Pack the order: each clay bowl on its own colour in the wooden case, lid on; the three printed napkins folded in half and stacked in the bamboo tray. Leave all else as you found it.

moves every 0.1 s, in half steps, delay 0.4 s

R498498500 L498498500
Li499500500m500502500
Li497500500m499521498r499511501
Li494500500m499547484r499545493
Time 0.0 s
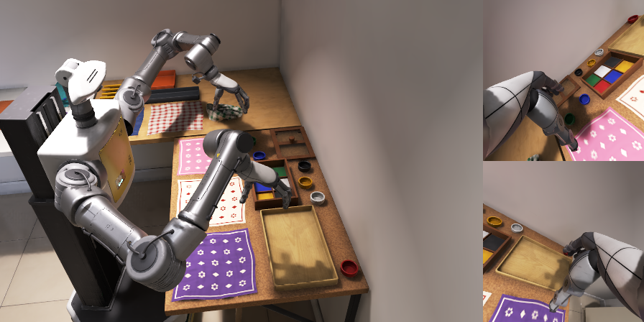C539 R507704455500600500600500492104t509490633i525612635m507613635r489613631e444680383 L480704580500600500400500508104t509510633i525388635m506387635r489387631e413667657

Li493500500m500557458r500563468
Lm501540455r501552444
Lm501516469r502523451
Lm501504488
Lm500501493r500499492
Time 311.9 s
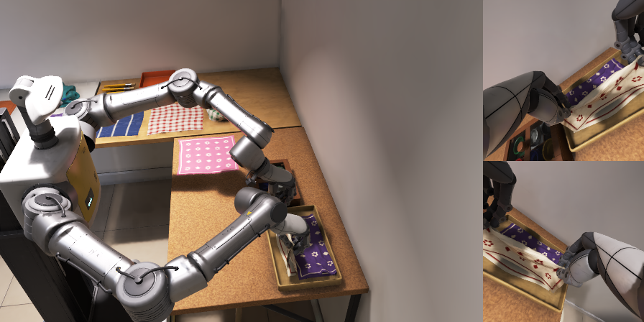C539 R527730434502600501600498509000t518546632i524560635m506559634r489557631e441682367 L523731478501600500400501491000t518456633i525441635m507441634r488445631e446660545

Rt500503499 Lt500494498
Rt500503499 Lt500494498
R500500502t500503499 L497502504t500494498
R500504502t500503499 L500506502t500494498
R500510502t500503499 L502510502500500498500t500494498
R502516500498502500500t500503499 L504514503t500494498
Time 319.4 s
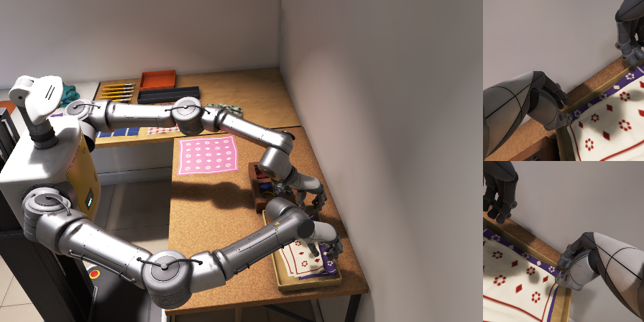C539 R550740435509600501599491509017t516534635i525567635m506568636r489568631e450690380 L548741480509600500401509491018t516467634i525432635m507432636r488432631e448678530

R467488507 L463488507
R448482513500500502500 L446484510500500502500i500499500m500499500r500499500
R431478514t499496500i500504500m500503500r500503500 L431478516t499504500i500496500m500496500r500495500
R421476517499500504500t499493500i500507500m500507500r500507500 L419476516501500504500t499507500i500492500m500492500r500492500
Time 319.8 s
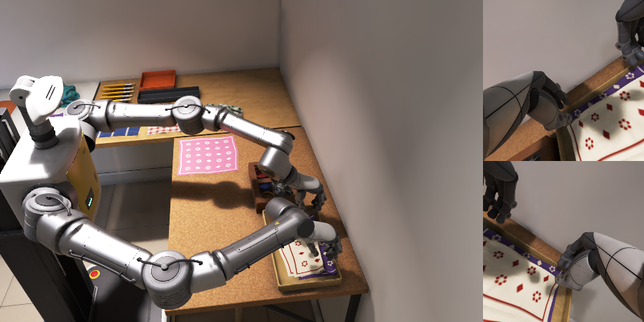C539 R549740435509600501599491508017t516534635i525567635m506568636r489568631e449689380 L547740480509600500401509491018t516467634i525432635m507432636r488432631e448677530

R416476518t498490500i500510500m500509500r500510500 L415476518t498510500i500490500m500490500r500490500e487444549
R416476518499498504500t498490500i500510500m500510500r500511500 L415476516t498511500i500489500m500489500r500489500
R418478522499498504500t498489499i500511500m500511500r500511500 L416478522501500506500t498511500i500490500m500489500r500489500
R419480530499500504500t498490499i500510500m500510500r500510500 L419480530t499509500i500491500m500491500r500491500
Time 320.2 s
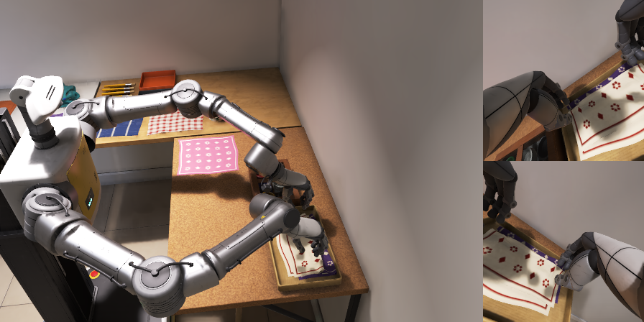C539 R537737437508600501599492508022t515532635i525569635m506570636r489570631e446687374 L535737482509600500401509491023t515469634i525430635m507430636r488429631e448668541

R425484544499500504500 L425484544
R431490557499500506500 L431490555499500504500
R440494566 L438496564
R445498571499498504500 L443498568501500504500
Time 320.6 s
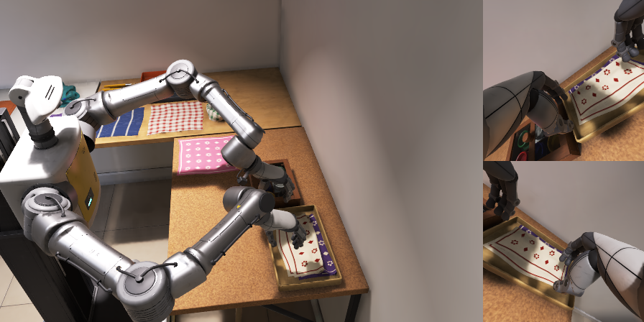C539 R519733441507600500599493509048t513519634i525583635m507583636r489584631e441682367 L517733486507600501401507491050t513482634i525416635m507416636r488415631e444655552

R449500573 L447500571501500504500
R449498573 L447500571499500504500
R449498573500500502500e533512551 L447500573499500504500
R449500571499500504500 L447500573
